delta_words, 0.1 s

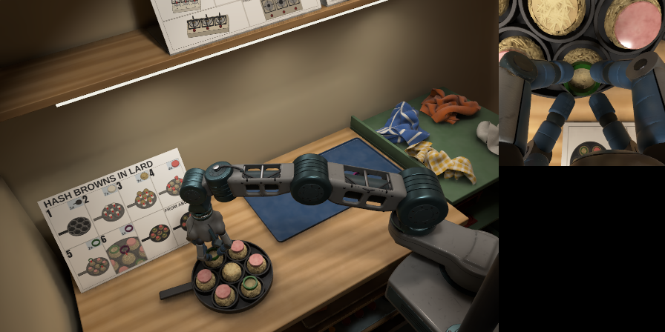R -203 955 726, 0 100 0, -96 0 29, 30, tips 0 -25 157, 25 0 158, 0 25 157, -24 0 157. Base. Camera 1024, -6 66 75, 100 9 0

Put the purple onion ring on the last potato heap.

R right 4 up 17 away 3 tipaway 0 open 1t500500500i500500500m500500500r500500500
